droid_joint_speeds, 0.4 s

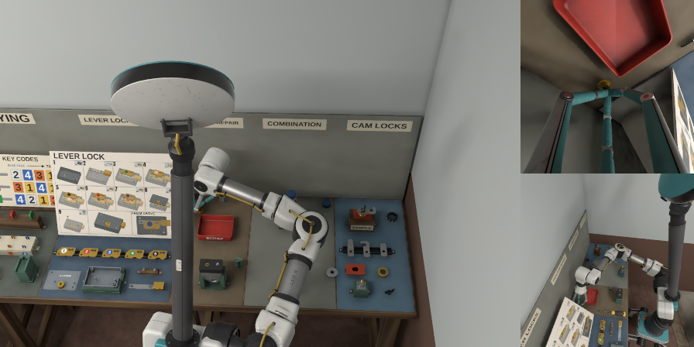R joints 122 14 -83 93 98 -79 -39, 685 165 30, 9 33 -94, -51 83 24, 0, tips 0 -3 199, 4 5 200, -6 4 199. Torso joints 108. Base. Camera -536 -409 1668, 64 18 -74, 23 -97 -3

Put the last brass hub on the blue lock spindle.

[0.07, -0.08, 0.02, -0.14, 0.08, -0.13, 0.04, 0.76, 0.000, -0.084, 0.010, 0.080, 0.045, 0.014, -0.074, 0.044, 0.014, 0.000, 0.000, 0.000, 0.000]
